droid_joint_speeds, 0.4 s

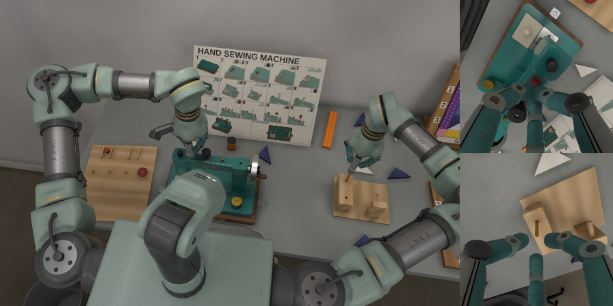R joints 94 61 -94 99 -123 109 -31, 488 -375 156, 0 0 -100, -82 -57 0, 22, tips 0 -19 146, 17 10 146, -16 9 146. L joints 103 27 -91 113 -113 110 116, 426 83 224, 0 1 -100, 42 91 1, 0, tips 0 4 146, 6 -4 146, -5 -5 147. Torso joints 407. Base. Camera -129 -91 1047, 56 7 -83, 14 -99 1

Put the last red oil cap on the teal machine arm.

[0.00, 0.00, 0.00, 0.00, 0.00, 0.00, 0.00, 0.85, 0.000, 0.000, 0.000, 0.000, 0.000, 0.000, 0.000, 0.000, 0.000, 0.11, 0.00, 0.04, -0.06, 0.08, 0.08, -0.08, 0.74, 0.000, -0.008, -0.007, -0.007, 0.004, -0.010, 0.007, 0.005, -0.011, 0.001, 0.000, 0.000, 0.000]
